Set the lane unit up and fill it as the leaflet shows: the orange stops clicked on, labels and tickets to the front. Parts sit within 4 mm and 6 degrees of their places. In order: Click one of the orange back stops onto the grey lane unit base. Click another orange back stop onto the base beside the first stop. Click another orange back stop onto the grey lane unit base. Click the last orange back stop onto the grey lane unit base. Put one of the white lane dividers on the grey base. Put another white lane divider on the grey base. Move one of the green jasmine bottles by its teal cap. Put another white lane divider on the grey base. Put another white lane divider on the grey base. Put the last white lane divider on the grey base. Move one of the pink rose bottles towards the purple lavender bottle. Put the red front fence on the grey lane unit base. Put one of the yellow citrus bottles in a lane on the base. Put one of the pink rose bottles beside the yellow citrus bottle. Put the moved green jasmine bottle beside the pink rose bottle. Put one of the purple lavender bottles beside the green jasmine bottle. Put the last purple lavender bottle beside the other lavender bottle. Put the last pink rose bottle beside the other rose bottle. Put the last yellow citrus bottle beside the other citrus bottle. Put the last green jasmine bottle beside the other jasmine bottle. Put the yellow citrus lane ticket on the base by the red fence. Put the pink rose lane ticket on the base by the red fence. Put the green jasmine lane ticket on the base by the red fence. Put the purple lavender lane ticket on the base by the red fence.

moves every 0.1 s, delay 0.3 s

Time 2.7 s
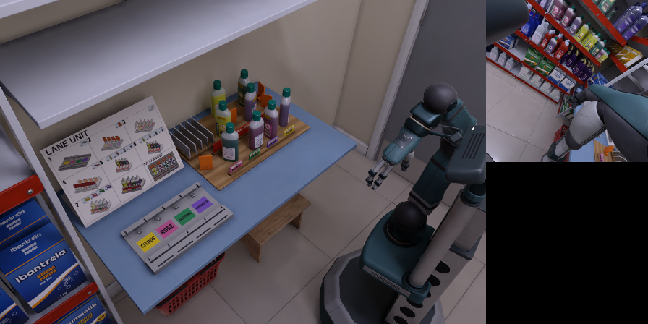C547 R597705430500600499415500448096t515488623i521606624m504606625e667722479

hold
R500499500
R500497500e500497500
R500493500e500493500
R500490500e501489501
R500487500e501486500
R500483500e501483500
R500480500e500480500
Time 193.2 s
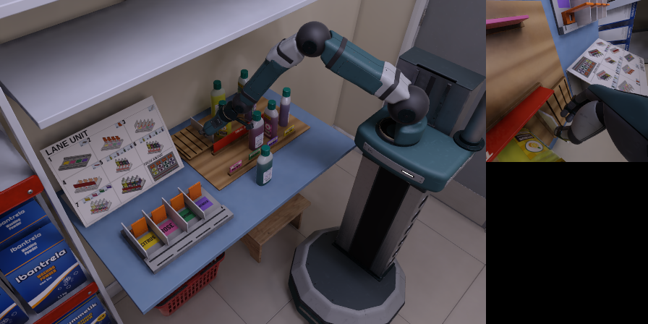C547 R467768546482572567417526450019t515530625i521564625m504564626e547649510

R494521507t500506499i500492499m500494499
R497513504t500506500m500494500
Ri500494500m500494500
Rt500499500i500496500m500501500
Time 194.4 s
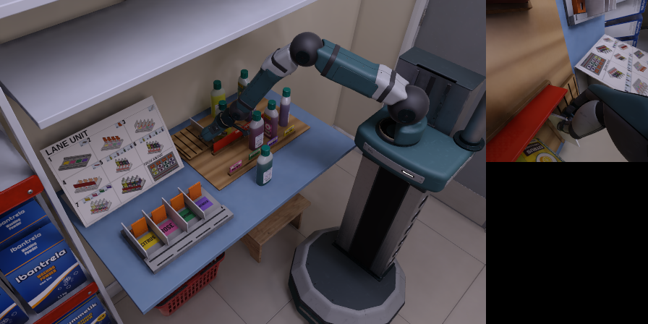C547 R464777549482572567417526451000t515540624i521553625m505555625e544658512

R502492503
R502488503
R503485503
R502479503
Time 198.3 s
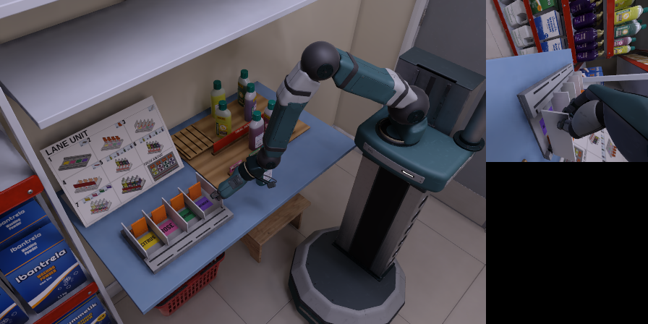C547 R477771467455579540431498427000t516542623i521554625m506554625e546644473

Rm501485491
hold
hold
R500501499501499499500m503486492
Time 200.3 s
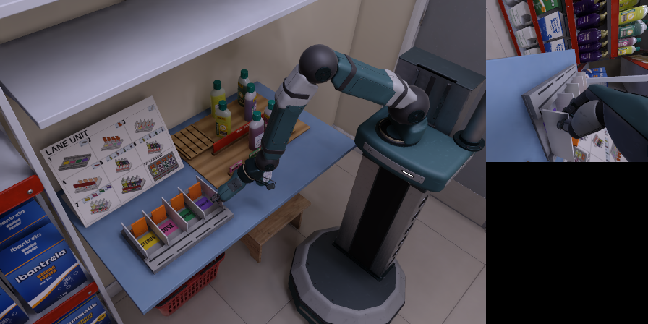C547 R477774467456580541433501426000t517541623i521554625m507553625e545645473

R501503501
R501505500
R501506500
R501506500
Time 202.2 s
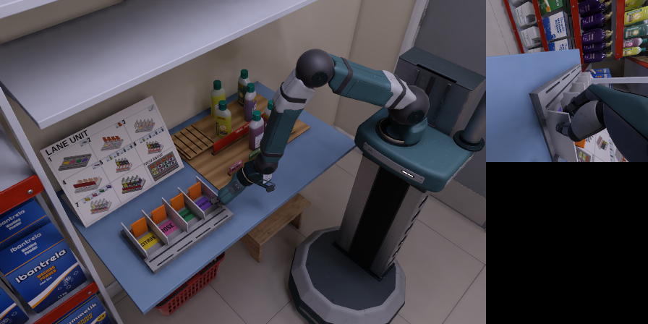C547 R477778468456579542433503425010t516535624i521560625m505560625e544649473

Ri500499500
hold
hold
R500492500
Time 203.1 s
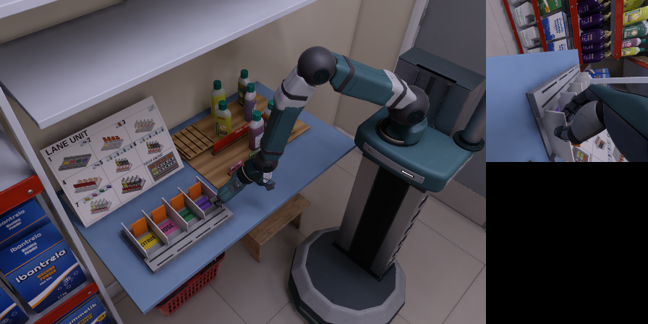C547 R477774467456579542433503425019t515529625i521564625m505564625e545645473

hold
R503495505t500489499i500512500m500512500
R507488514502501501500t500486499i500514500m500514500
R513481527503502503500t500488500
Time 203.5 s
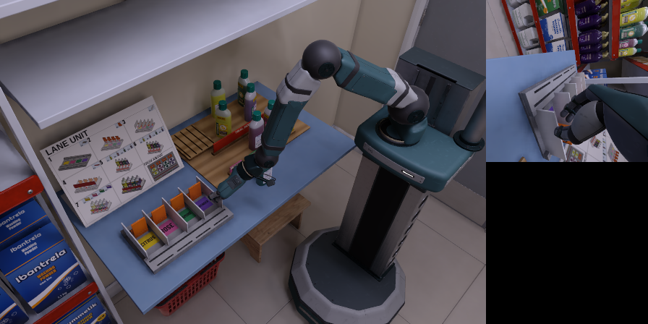C547 R477770467456579542433503425019t515529625i521564625m505564625e547642473

R519475540505503504500
R523472549506505504500
R524471553507505505500
R523471554507506506500
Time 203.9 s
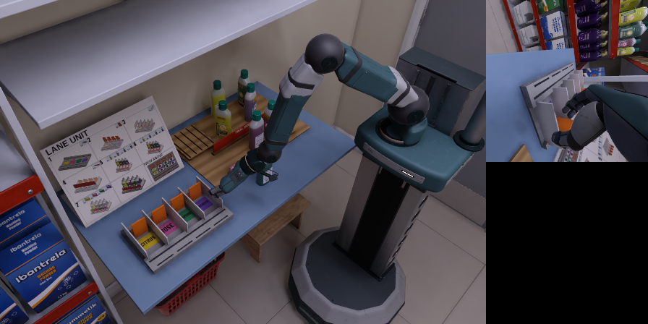C547 R480765473455578545432503426043t515518624i521576625m505576625e550638476

R522471555506508506500
R522473556503511505500
R523478558500514503500
R524481560499516501500
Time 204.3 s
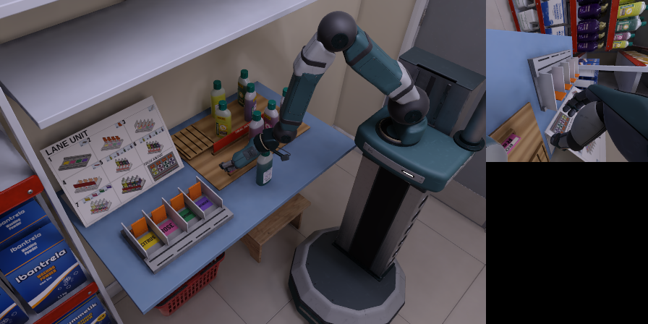C547 R489753493453570554427504432047t515516625i521578625m505578625e558628486

R524483560498516500500
R524484559498516500500
R524486558498516500500
R521489550499514500500
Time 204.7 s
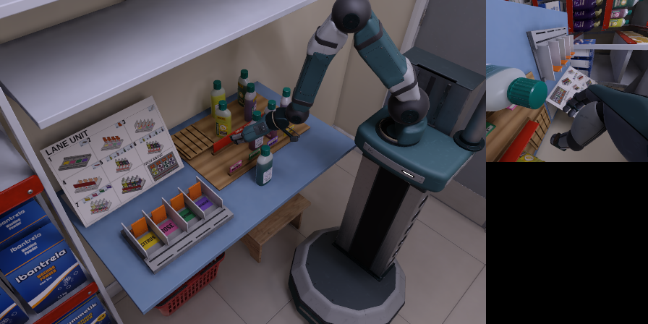C547 R499744516461567563416502446047t515516625i521578625m505578625e567620495

R515494537499510500500
R509498522499506500500
R504500511
hold
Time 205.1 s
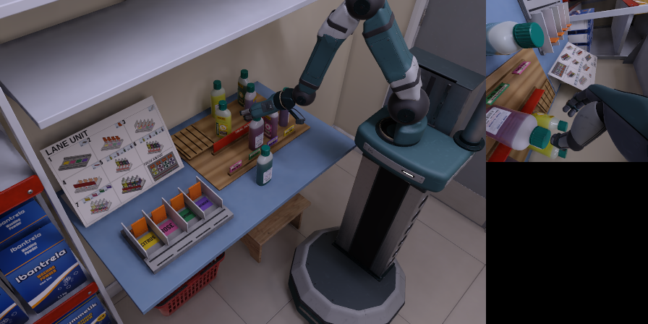C547 R509738538474569568406500465047t515516625i521578625m505578625e576616503

hold
hold
R500500500500500500500
hold
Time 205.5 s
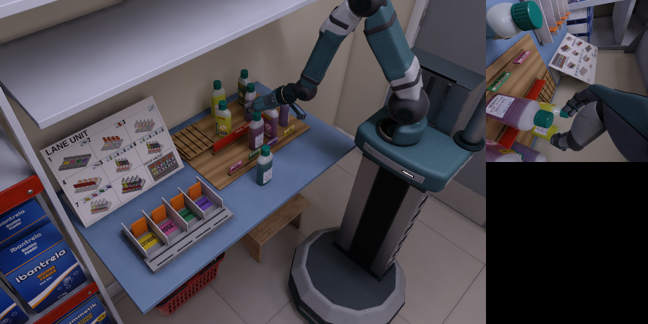C547 R511737543478569569405500470047t515516625i521578625m505578625e577616505

hold
R500509500t500507500i500495500m500495500
R500519500
R500524500t500507500i500495500
R500522500t500505500i500495500m500496500
R501513500t500505500i500495500m500496500
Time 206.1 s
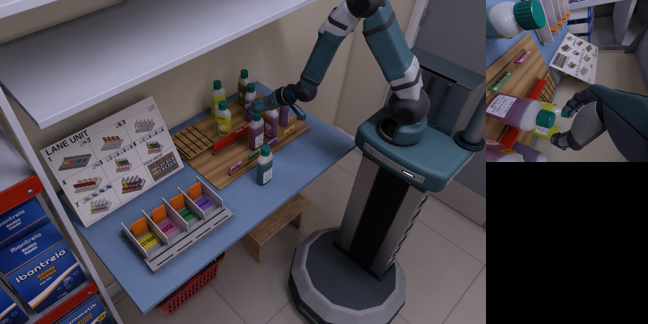C547 R511740543478569569405500470042t515519625i521575625m505575625e576616505

Rt500501500i500495500m500496500
Rt500499500i500495500m499496500
Ri500501500m499496500
Ri500501500m500496500
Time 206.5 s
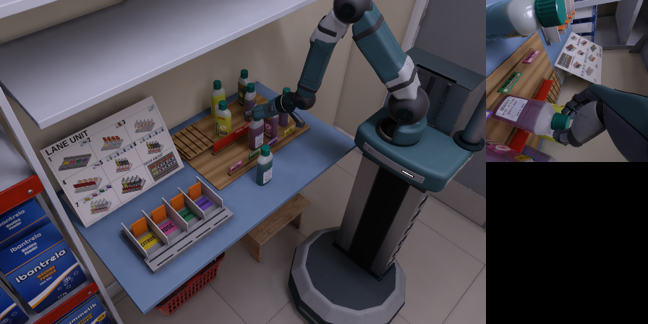C547 R511747544478569569405500470030t515525625i521569625m505570625e569622509

Rm500495500
Rt501506499i500496500m500499500
Rt501512498i500492499m500499499
hold
R500499500i500493498m500497498
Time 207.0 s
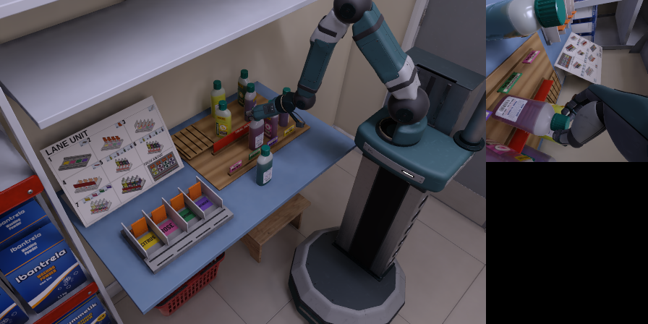C547 R511747543478569569405500470030t515523625i521569625m504565626e569622509

R500490500t501511497m500496498
R499478501i499492498
R498467506500501500500t500514497i499491498m500494499
R496462514500502500500t500515496i499489497
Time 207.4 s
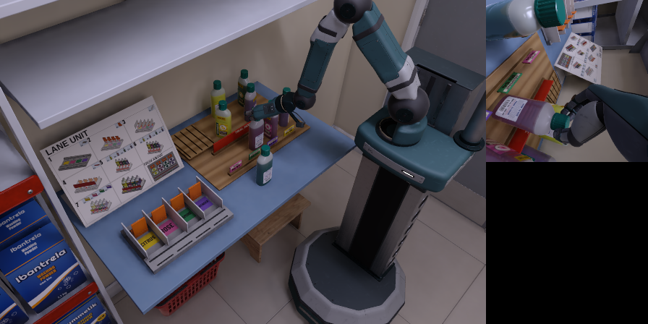C547 R511747543478569569405500470026t515525625i522567626m504567625e569622509

R491465532500505500500t500517496i499488497
R490471547500508500500t501518495m501494497
R498476556500510500500
R511478557501511500500t500518495
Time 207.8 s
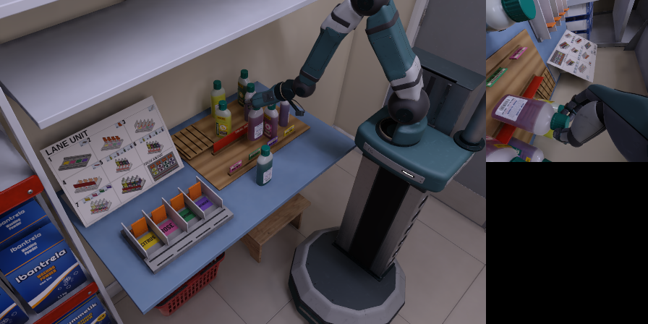C547 R510733547480569569404500472026t515526624i521566626m504566625e578615505

R525482554501512500500
R534487551500513500500
R532498552500513500500
R526509555501512500500
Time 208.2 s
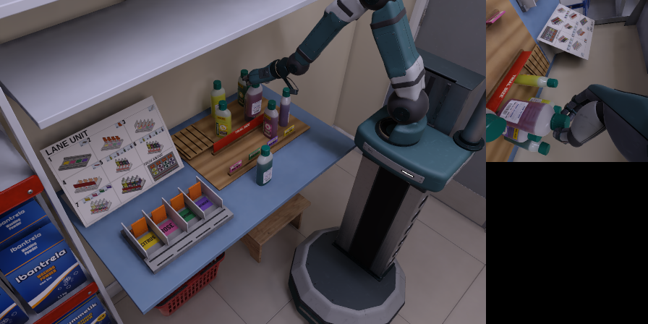C547 R511724570490569572401500486025t516526624i521566626m504566625e585613508

R518519553501510500500
R512525547501508500500
R508527534501506500500
R505527523
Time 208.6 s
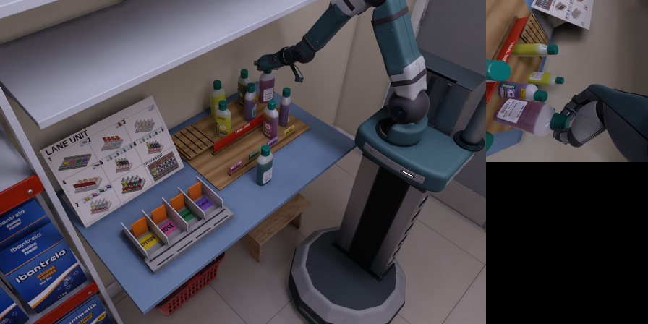C547 R523725591503570572400500503025t515526624i521566626m504566625e588614515

R502522512500502500500
R501516505500501500500
R501508501
hold
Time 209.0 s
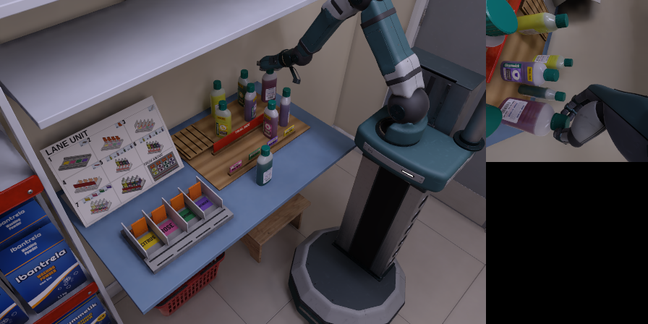C547 R526736604508569572401500510025t515526624i521566626m504566625e583622527

hold
R500499499
hold
hold
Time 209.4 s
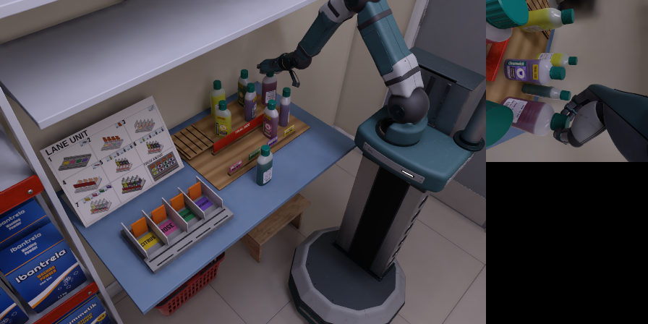C547 R526739604508569572401500511025t515526624i521566626m504566625e581625530

hold
hold
hold
R501508499499501501500
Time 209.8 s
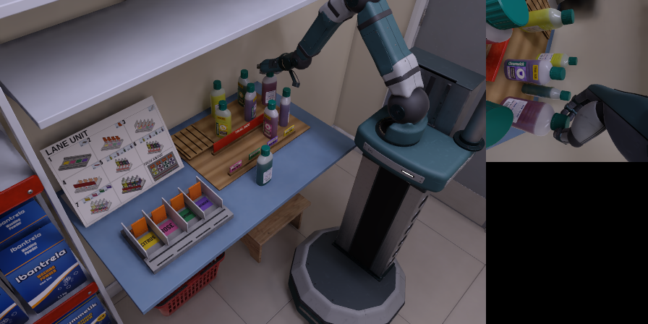C547 R526739604508569572401500511025t515526624i521566626m504566625e581625530

R501516499498501501500
R501519499498501501500
R500515500499501501500
R501509499
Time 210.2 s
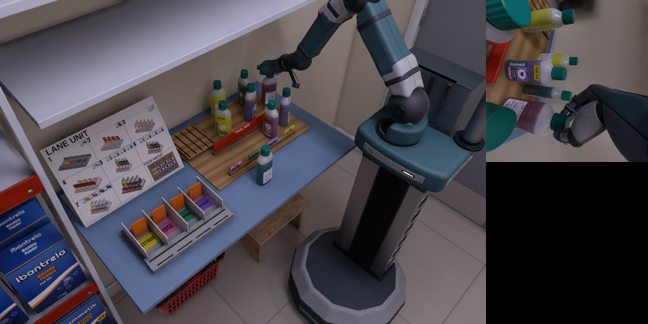C547 R526741604508570571401500512025t515526624i521566626m504566625e581626530

hold
hold
hold
hold
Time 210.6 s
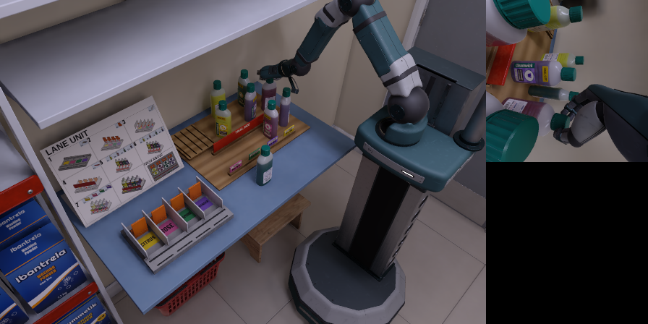C547 R526747604508571570401499513025t515526624i521566626m504566625e578630533

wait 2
R500501500t500509498i500494498m500497499
Rt499500500i500499500m500499500
Rt500498500i500502500m500502500
Rt500496500i500504500m500504500
Rt501491500i500512500m500511500
R500498500t501491500i500511500m500511500
R500487500t501494500i500507500m500507500
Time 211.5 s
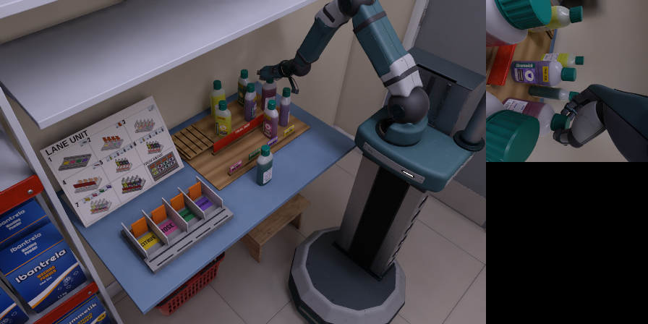C547 R526747604508571570401499513029t514523625i521568626m504567625e578630533

R501475497499499498500t500498499
R505466484498495492500t500501500
R511466467497489484500t500501500
R515476452496483477500
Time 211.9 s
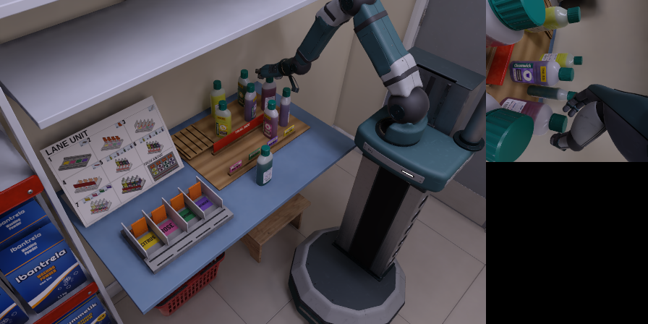C547 R526744604508571570401499513048t515515625i521578626m504578625e579629532

R517489444494478473500
R516499440493474471500
R515505439492471471500
R512509439491468471500
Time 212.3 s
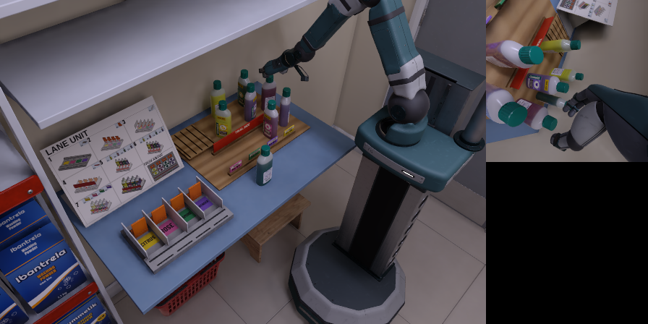C547 R531732589513571569403523494047t515516624i521578626m504578625e587617520

R508513440490466471500
R502518443489464472500
R495521447488463473500
R486525453487462474500
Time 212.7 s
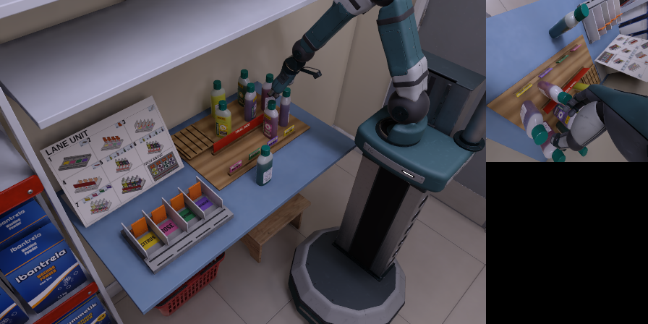C547 R537734564514573567431555454047t515516624i521578626m504578625e590611510

R478529459486462474500
R469535469485463475500
R461538481484465477500
R456538498483468480500
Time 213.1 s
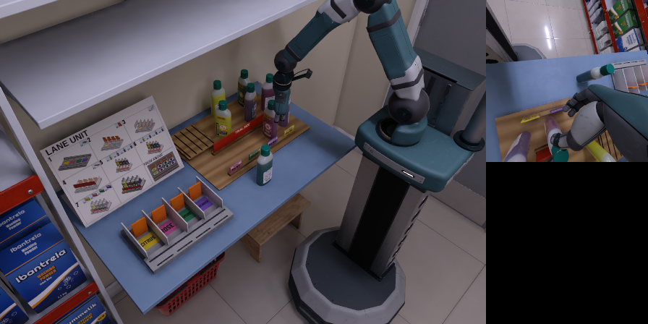C547 R533743544508580560488560421047t515516624i521578626m504578625e580615508

R456535514482472484500
R462529533483476490500
R469522547484481497500
R479514555486485502500
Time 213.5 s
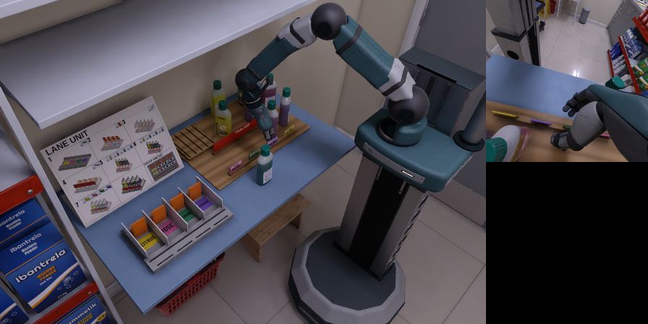C547 R517759537510589544544536418047t515516624i521578626m504578625e556636511

R487508554489488505500
R493506542493493505500
R497505527497496504500
R498502512
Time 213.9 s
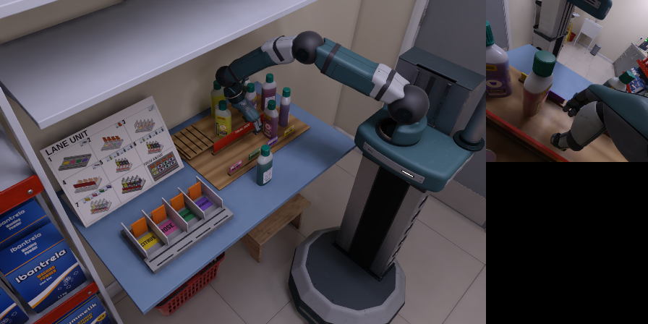C547 R506768556505597524566515427047t515516624i521578626m504578625e547663523

hold
R499499500501500501500
hold
hold
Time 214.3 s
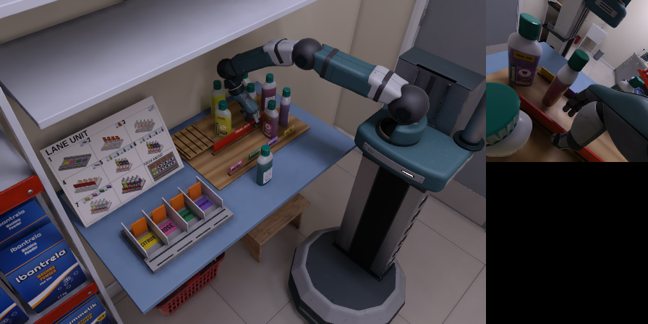C547 R505769565500598519570514430047t515516624i521578626m504578625e548673530

hold
hold
R500508500t500505500i500494499m500495500
R500516501
R501520501500501500500t500505500
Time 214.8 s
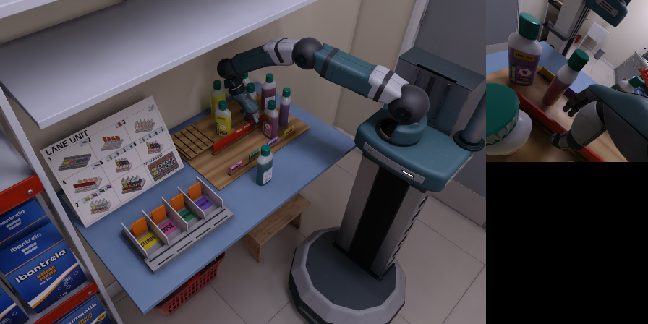C547 R504769565499598520569515430047t515516624i521578626m504578625e548672530

R501517501t500504500i500496500m500496500
R501510500t500504500i500496500m500496500
R500503500t500504500m500496500
Rt500504500i500496500m500496500
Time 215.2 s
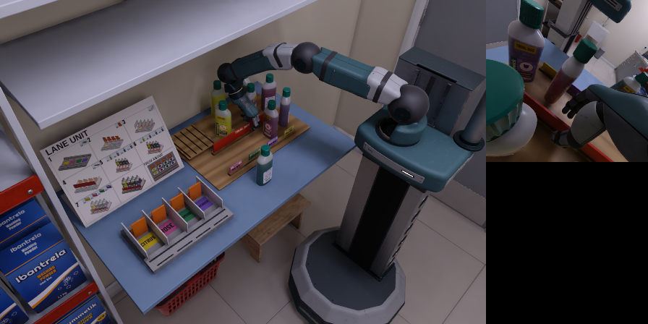C547 R505775566499598520569515429037t515521624i521573625m504573625e548677530

Rt500504500m500496500
Rt500504500i500497500m500496500
R500500500t500505500i500496500m500496500
Rt500505500m500496500
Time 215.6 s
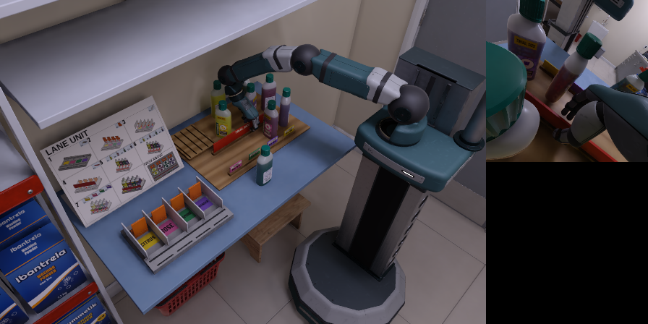C547 R505777566499598520569515429028t516525625i521568625m504568625e548679531

Rt499505500i500497500m500496500
Rt499505500i500496500m500496500
Rt500505500m500496500
Rt500505500i500496500m500495500
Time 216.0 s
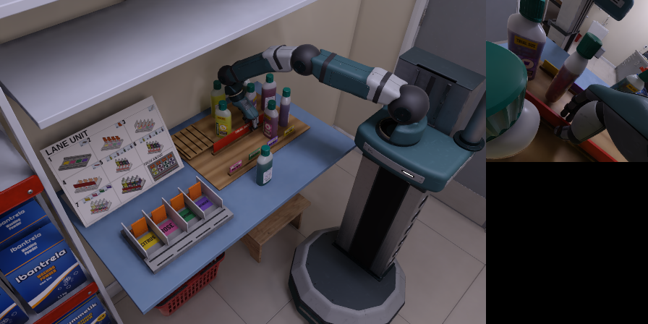C547 R505777566499598520569515429018t516531625i521564625m504563625e548679531

Rt500505500i500496500m500495500
Rt500505500i500496500m500495500
Rt500505500i500496500m500495500
Rt500500499i500496500m500501500
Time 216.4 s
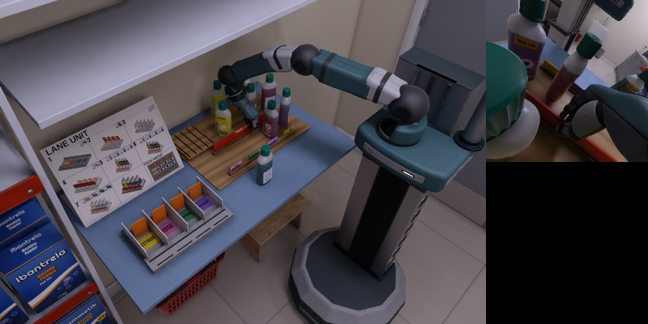C547 R505777566499598520569515429008t515536625i521560625m504558625e548679531

Rt500500499i500496500m500501499
Rt500504499i501500500m500498499
Rt502522493i499491496m500492497
Rt504537482i498481490m501487494
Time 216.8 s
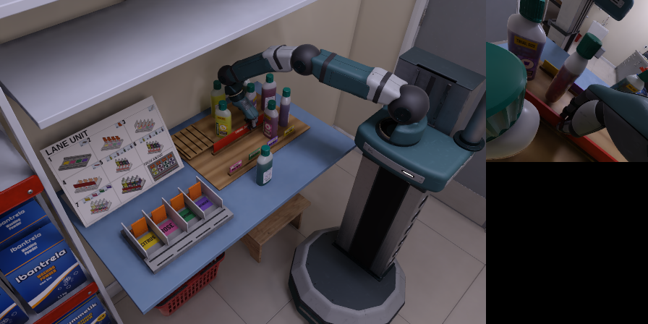C547 R505777566499598520569515429003t515538625i521556625m504556626e548679531

Rt507545472i498472484m501483491
Rt506543473
R500499500i494474485
R500496500
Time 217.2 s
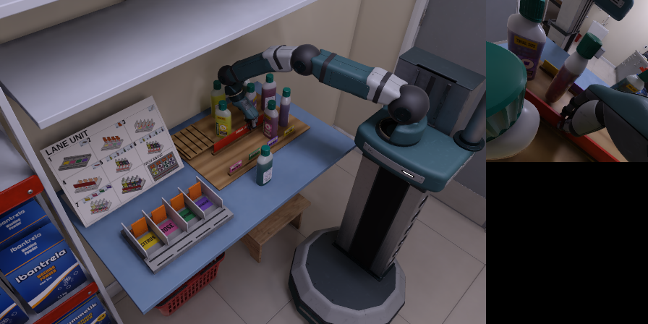C547 R505777566499598520569515429000t516541624i524555625m504555625e548679531

R499492500
R500488499
R500485499
R500479499
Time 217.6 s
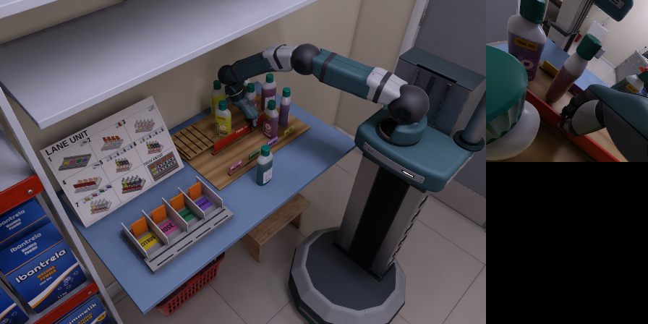C547 R505776566499598520569515429000t516542624i522555625m506555625e548678531

R499475496500499500500
R494477480500496501500
R487484463501492501500
R482488449501490502500t506541474m499482490
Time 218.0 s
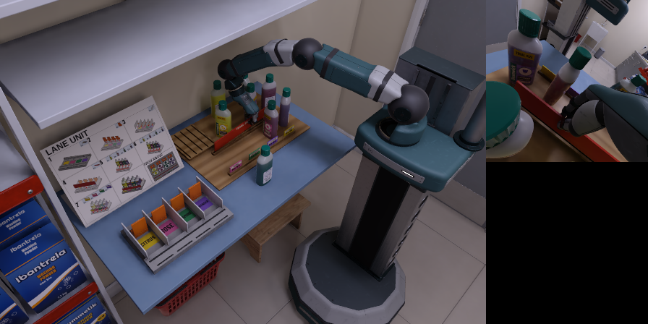C547 R505769566499598520569516429000t516542624i522555625m506555626e548673530

R483489444501489502500
R487486443501488502500
R493482444501489502500
R501476446501490501500
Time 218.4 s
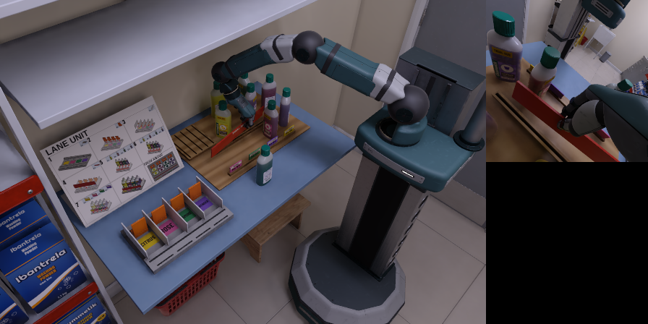C547 R499763549494597522576518438000t516542624i522555625m505555626e546662522

R511471450501492500500
R522466458501494499500
R531462466500495499500
R539461475500497498500
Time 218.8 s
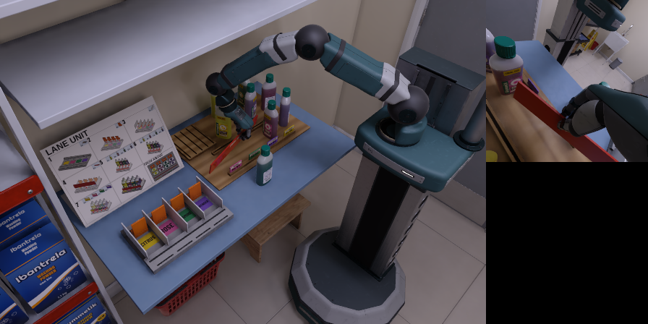C547 R496755525489597522584521451000t515542624i522555625m503555625e546649507

R544462482500500497500
R549464490500502496500
R553468496500503495500
R556474504499504494500
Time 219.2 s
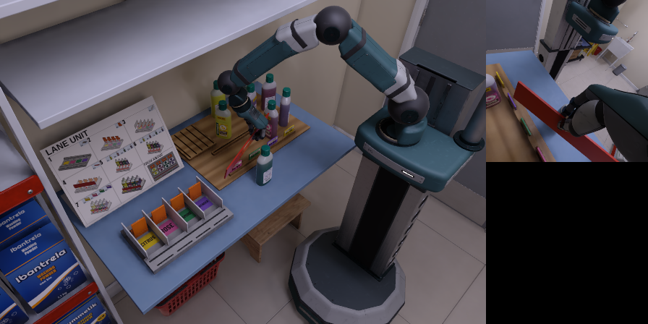C547 R510739511489597523587521456000t515542624i522555625m503555625e556631496

R558481510498506494500
R557492518497508493500i497473484m502482489
R556502523496510493500
R553512528495512493500
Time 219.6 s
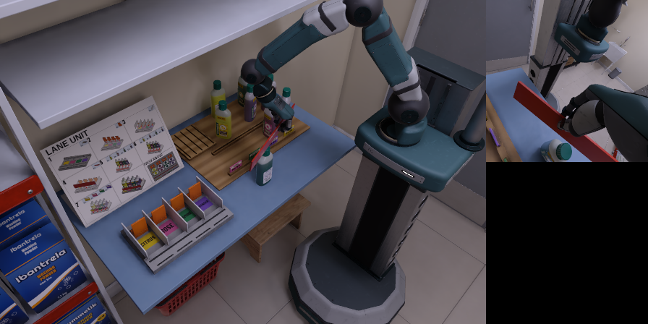C547 R532727509495597523587516452000t515542624i522555625m503555625e572617494

R549519530494514494500
R542521528494514495500
R534520524495512496500
R520513514497508497500
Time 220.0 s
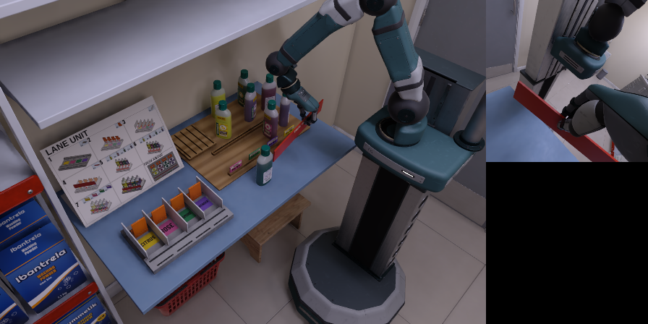C547 R554729519506598517580505440000t515542624i521555625m504555625e581612499

hold
hold
hold
R500500500
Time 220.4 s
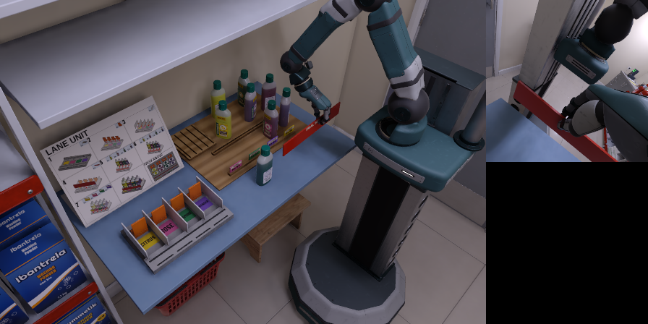C547 R567736527513599509570498429000t515542624i521555625m504555625e582615509

hold
hold
hold
B502500500
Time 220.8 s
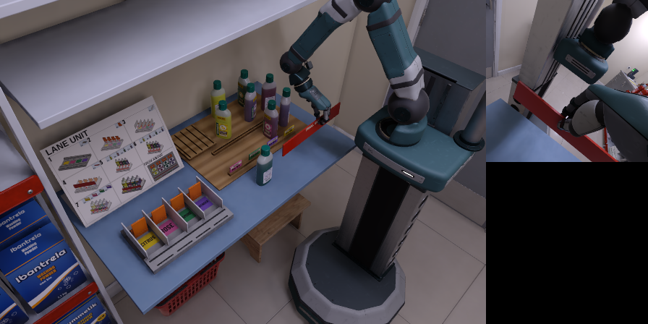C547 R566736526513599510570498429000t515542624i521555625m504555625e581615510

B507500500
B515500500
B524500500
B533500500
B541500499
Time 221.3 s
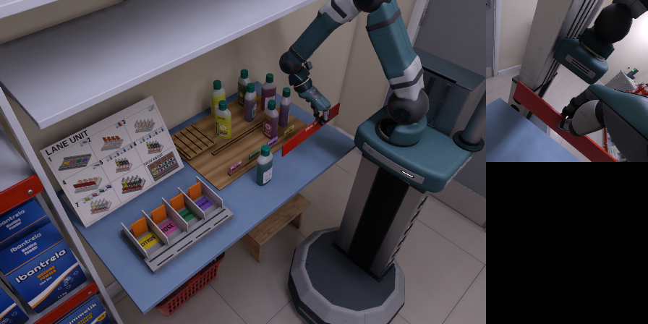C547 R565736526513599509570498429000t515542624i521555625m504555625e580615509

Rt507541475 B547500499
B553500499
B559500500
B565500499
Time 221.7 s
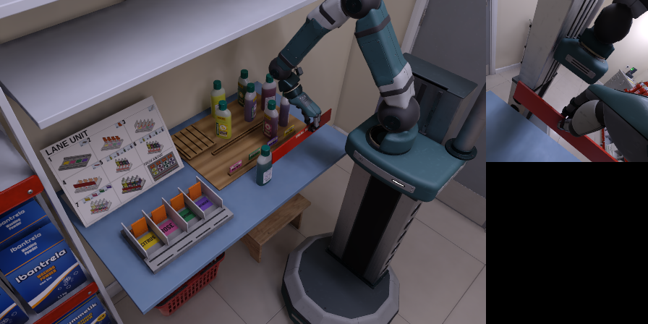C547 R555736516513599509570498429000t515542624i521555625m504555625e571615500

B568500499
B571500499
Rm501481488 B573500499
B575500499
